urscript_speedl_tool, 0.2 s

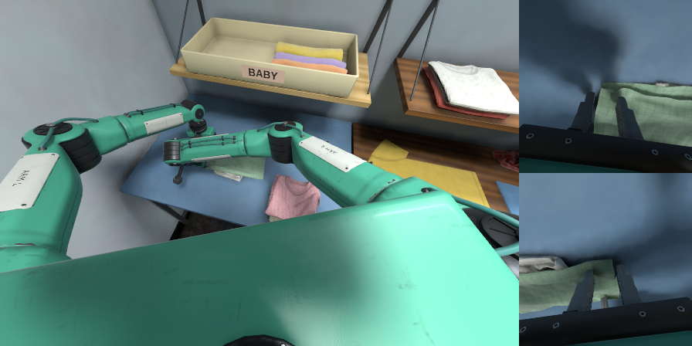R -255 660 427, 13 91 38, -98 6 18, 32. L -244 662 512, 6 99 -11, 98 -8 -16, 30. Base. Camera 687, 0 87 50, 100 0 0

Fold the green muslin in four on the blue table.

speedl(in_tool([0.017, 0.004, 0.038, 0.00, 0.00, 0.00]), a=5) # right
rq_move(181) # right
speedl(in_tool([0.005, 0.000, 0.034, 0.00, 0.00, 0.00]), a=5) # left
rq_move(185) # left
set_base([0.000, 0.000, 0.00])
